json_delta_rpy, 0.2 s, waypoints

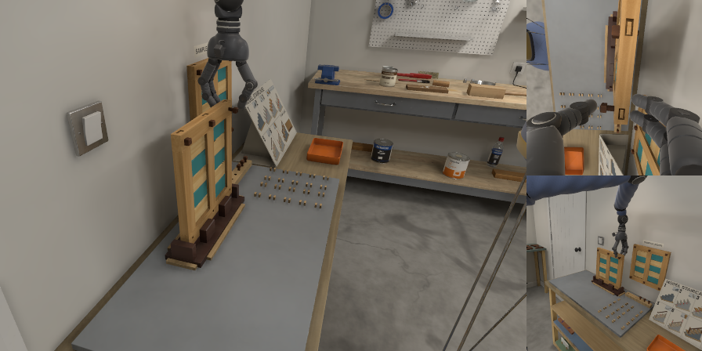R 846 -250 367, 2 0 -100, 100 0 2, 56, tips 0 -40 176, 15 39 178, -15 39 178. Base. Camera 493 642 637, 23 -85 -46, -96 -28 4

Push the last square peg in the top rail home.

{"arm": {"position": {"x": 1.6, "y": -9.9, "z": -16.2}, "rotation": {"roll": 0.3, "pitch": 0.3, "yaw": 0.1}, "grip": 0.23, "thumb": {"thumb_x": 0.0, "thumb_y": 11.7, "thumb_z": 0.0}, "index": {"index_x": 0.0, "index_y": -11.0, "index_z": 0.0}, "middle": {"middle_x": 0.0, "middle_y": -12.2, "middle_z": 0.0}}}
